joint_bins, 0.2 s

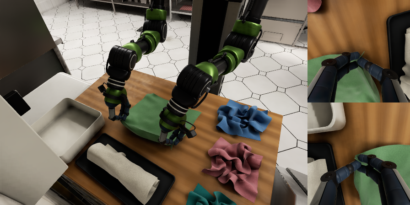R joints -12 19 88 -10 -65 -166, 650 -121 50, 5 0 -100, -100 3 -5, 0, tips 0 -4 141, 12 7 144, -12 2 143. L joints -10 20 86 10 -65 164, 656 103 50, 5 -1 -100, 91 -42 5, 0, tips 0 6 142, 12 -6 144, -12 -7 144. Torso joints 686. Base. Camera 960 251 600, -57 -39 -72, -50 87 -7

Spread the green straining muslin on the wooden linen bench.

127 127 132 128 125 128 0 128 128 128 128 128 128 128 128 128 128 127 132 128 125 129 0 128 128 128 128 128 128 128 128 128 128 128 128 128
